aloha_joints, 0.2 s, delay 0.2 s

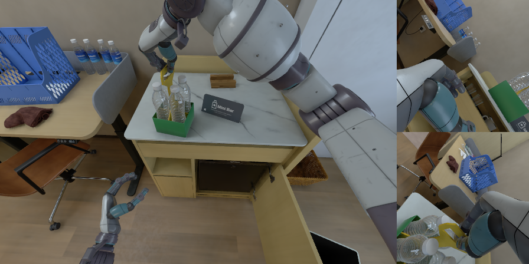R joints 100 18 -55 108 60 -84 -10, 698 138 1166, 42 -8 -91, 20 98 1, 0, tips 21 47 153, 30 64 155, 6 66 154. L joints -21 9 8 129 -15 8 117, 427 253 833, 77 -64 1, -64 -77 0, 66, tips 22 -14 153, 30 -101 154, 6 -101 155. Torso joints 448. Base. Head 3 49. Camera 210 4 1401, 66 3 -75, 5 -100 0
[-0.359, 0.151, 0.148, 2.252, -0.259, 0.142, 2.046, 0.56, 0.022, -0.014, 0.153, 0.030, -0.101, 0.154, 0.006, -0.101, 0.155, 1.749, 0.310, -0.959, 1.881, 1.050, -1.472, -0.168, 0.00, 0.021, 0.047, 0.153, 0.030, 0.064, 0.155, 0.006, 0.066, 0.154, 0.448, 0.000, 0.000, 0.000, 0.052, 0.849]

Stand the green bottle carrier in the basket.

[-0.360, 0.151, 0.148, 2.252, -0.259, 0.143, 2.046, 0.56, 0.022, -0.014, 0.153, 0.029, -0.102, 0.154, 0.006, -0.101, 0.155, 1.774, 0.300, -0.946, 1.872, 1.068, -1.491, -0.165, 0.00, 0.024, 0.075, 0.141, 0.029, 0.045, 0.146, 0.007, 0.056, 0.149, 0.448, 0.000, 0.000, 0.000, 0.052, 0.849]
